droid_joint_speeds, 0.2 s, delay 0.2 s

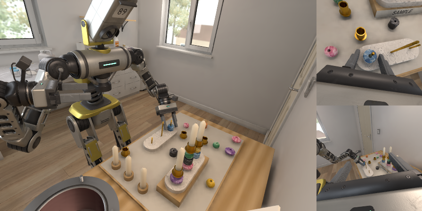R joints 8 34 43 130 -62 87 -34, 326 -250 1162, 43 90 -7, 90 -42 13, 110. L joints 6 33 -25 132 -156 79 19, 412 147 870, 59 -26 -77, -41 -91 0, 54. Torso joints 410. Base. Camera 777 -476 1372, -53 71 -47, 78 62 7

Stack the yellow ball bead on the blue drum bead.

[0.00, 0.00, 0.00, 0.00, 0.00, 0.00, 0.00, 0.00, 0.27, 0.16, 0.26, 0.20, 0.56, 0.28, -0.10, 0.51, 0.000, 0.000, 0.000, 0.00]
